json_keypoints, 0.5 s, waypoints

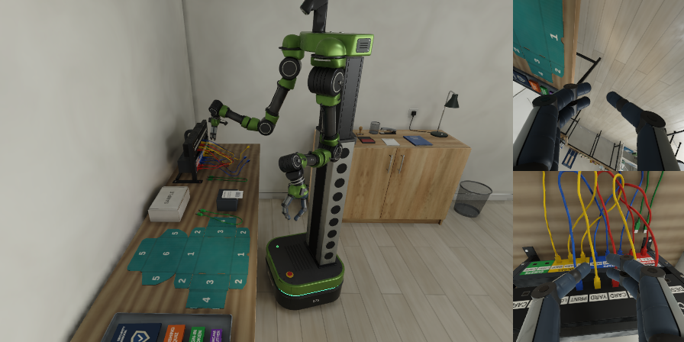R 522 -493 1013, 19 1 -98, 23 97 5, 22, tips 0 -20 145, 12 19 147, -12 19 147. L 281 427 961, 33 34 -88, -94 6 -33, 22, tips 0 20 146, 12 -19 147, -12 -19 147. Base. Camera 662 1357 1706, -21 -86 -46, -97 24 -1
{"right": {"points": [499.8, -494.1, 1130.7, 517.5, -513.7, 1011.7, 527.0, -472.8, 1013.8], "thumb": [0.0, -20.1, 145.4], "index": [11.5, 19.4, 146.5], "middle": [-11.5, 18.7, 146.6]}, "left": {"points": [241.5, 385.6, 1066.5, 261.4, 428.3, 954.2, 301.2, 425.7, 968.2], "thumb": [0.0, 20.4, 145.7], "index": [11.5, -18.9, 146.5], "middle": [-11.5, -18.9, 146.5]}, "base": [0.0, 0.0, 0.000]}

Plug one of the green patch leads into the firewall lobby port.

{"right": {"points": [539.5, -355.6, 1123.1, 555.9, -373.6, 1003.7, 565.5, -332.8, 1006.2], "thumb": [0.0, -20.5, 145.4], "index": [11.5, 19.4, 146.4], "middle": [-11.5, 18.6, 146.7]}, "left": {"points": [241.6, 385.3, 1066.6, 261.9, 427.8, 954.3, 301.3, 425.3, 968.2], "thumb": [0.0, 20.0, 145.8], "index": [11.5, -19.5, 145.8], "middle": [-11.5, -19.5, 145.8]}, "base": [0.3, 0.8, 0.000]}
